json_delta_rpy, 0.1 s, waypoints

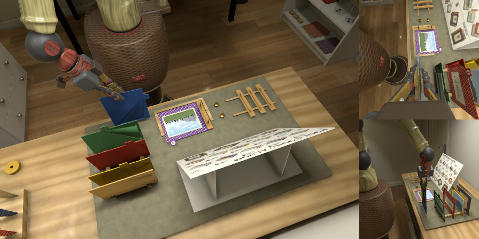R 418 -80 212, -1 42 -91, 100 -1 -1, 4. Base. Camera 943 12 831, -51 11 -85, 28 96 -4

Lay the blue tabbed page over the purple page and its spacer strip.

{"arm": {"position": {"x": 11.6, "y": 17.7, "z": 17.5}, "rotation": {"roll": 1.4, "pitch": 6.5, "yaw": -15.4}, "grip": 0.00}, "base": {"forward": -0.2, "left": -0.7, "turn_left": 0.0}}
